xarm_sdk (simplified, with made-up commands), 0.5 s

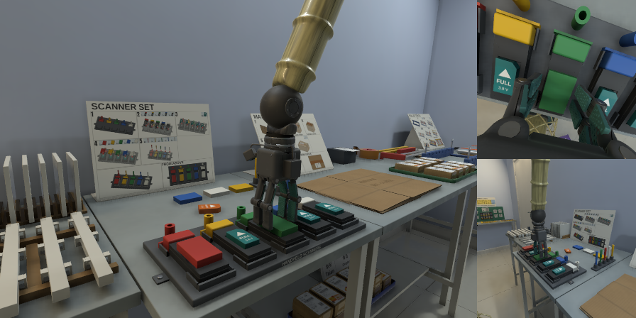R 541 -128 65, 0 0 -100, -11 -99 0, 62. Base. Camera 187 332 297, 71 -68 -19, -69 -72 2
arm.set_servo_cartesian([541.0, -127.5, 65.0, -180.0, -0.1, -6.2])
arm.set_gripper_position(471)
base.move(0.0, 0.0, 0.0)

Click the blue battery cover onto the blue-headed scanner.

arm.set_servo_cartesian([605.9, -130.8, 76.9, -180.0, -0.1, 10.3])
arm.set_gripper_position(494)
